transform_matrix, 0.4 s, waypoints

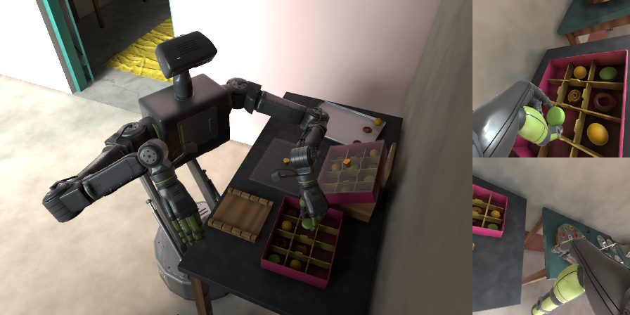R 424 -251 237, 0 0 -100, 100 0 0, 96, tips 15 -12 123, 21 106 124, 4 106 125, -13 107 122, -28 104 102. L 559 108 77, 1 -1 -100, -97 25 -1, 19, tips 15 -23 125, 15 -70 125, 6 -44 67, -10 -42 59, -22 -40 53. Base. Camera 985 -504 1053, -58 44 -69, 61 79 -2
right matrix: 0.001 1.000 -0.003 0.424 1.000 -0.001 0.002 -0.251 0.002 -0.003 -1.000 0.237; gripper: 0.096; thumb: 0.015 -0.012 0.123; index: 0.021 0.106 0.124; middle: 0.004 0.106 0.125; ring: -0.013 0.107 0.122; little: -0.028 0.104 0.102
left matrix: -0.252 -0.968 0.008 0.559 -0.968 0.252 -0.010 0.108 0.007 -0.010 -1.000 0.077; gripper: 0.019; thumb: 0.015 -0.023 0.125; index: 0.015 -0.070 0.125; middle: 0.006 -0.044 0.067; ring: -0.010 -0.042 0.059; little: -0.022 -0.040 0.053
base: 0.000 0.000 0.000

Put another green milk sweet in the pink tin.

right matrix: 0.001 1.000 -0.003 0.424 1.000 -0.001 0.001 -0.251 0.001 -0.003 -1.000 0.237
left matrix: -0.252 -0.968 0.007 0.558 -0.968 0.252 -0.010 0.109 0.007 -0.009 -1.000 0.065; gripper: 0.004; thumb: 0.015 -0.029 0.124; index: 0.016 -0.064 0.124; little: -0.021 -0.040 0.053
